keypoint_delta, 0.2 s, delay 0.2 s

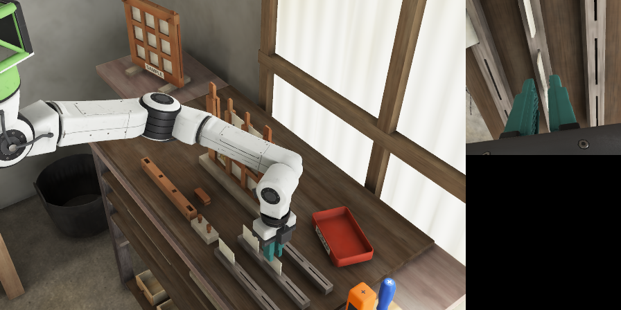R 93 1045 874, 0 100 0, 82 0 58, 16. Base. Camera 1980, 0 64 77, 100 0 0

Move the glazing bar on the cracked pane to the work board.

R473465518508506505540492528
